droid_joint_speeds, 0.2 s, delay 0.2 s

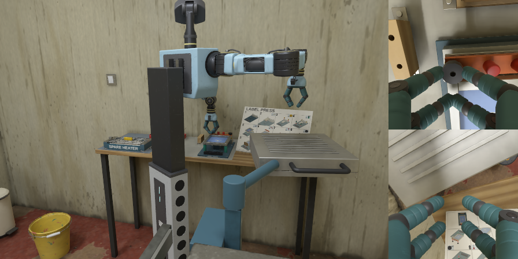R joints 88 88 -83 118 -87 95 99, 387 -386 1215, 0 0 -100, -35 94 0, 21, tips 19 -18 131, 19 18 131, -19 18 131, -19 -18 131. L joints 75 53 -116 101 -109 55 -2, 407 253 947, 0 0 -100, 53 -85 0, 18, tips 19 16 130, 19 -18 131, -19 -5 126, -19 4 126. Torso joints 920. Base. Camera -789 -1119 1426, 59 77 -25, 79 -61 -2

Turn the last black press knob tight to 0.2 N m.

[0.00, 0.00, 0.00, 0.00, 0.00, 0.00, 0.00, 0.82, 0.000, 0.000, 0.000, 0.000, 0.000, 0.000, 0.000, 0.000, 0.000, 0.000, 0.000, 0.000, 0.20, 0.02, -0.26, -0.04, 0.12, -0.17, -2.14, 0.97, 0.000, 0.000, 0.000, 0.000, -0.004, 0.005, 0.000, 0.000, 0.000, 0.000, 0.002, 0.008, 0.000, 0.000, 0.000, 0.00]
